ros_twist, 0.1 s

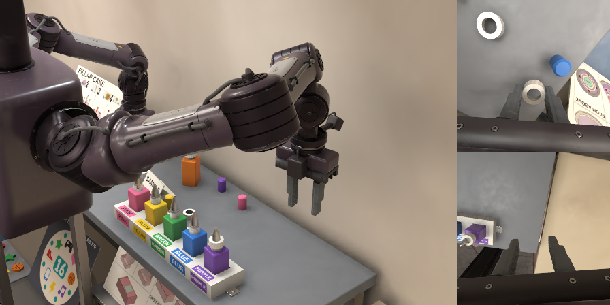R 466 -322 247, 0 0 -100, 23 -97 0, 42. L 555 452 38, 0 0 -100, -47 89 0, 31. Base. Camera -328 -1072 920, 56 69 -46, 78 -63 0

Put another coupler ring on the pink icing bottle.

right_twist: {linear: {x: 0.000, y: 0.000, z: 0.000}, angular: {x: 0.00, y: 0.00, z: 0.00}}
right_gripper: {position: 0.042}
left_twist: {linear: {x: -0.004, y: 0.003, z: 0.121}, angular: {x: 0.00, y: 0.00, z: 0.00}}
left_gripper: {position: 0.025}
cmd_vel: {linear: {x: 0.000, y: 0.000}, angular: {z: 0.00}}
